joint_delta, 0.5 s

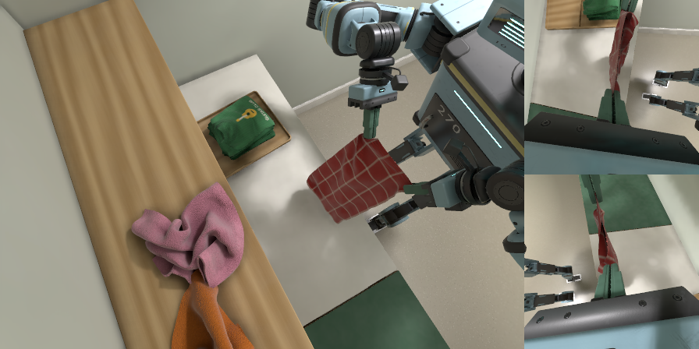R joints 99 48 -51 132 -83 76 -12, 380 -85 402, 20 65 -73, 96 0 27, 2. L joints 132 43 -80 128 -76 76 -4, 374 79 409, 23 -38 -89, -97 0 -25, 2. Torso joints 455. Base. Camera 769 116 1044, -15 -31 -94, -91 42 0

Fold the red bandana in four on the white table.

R498498497490499500492498 L496499498491499500492499 B404500500
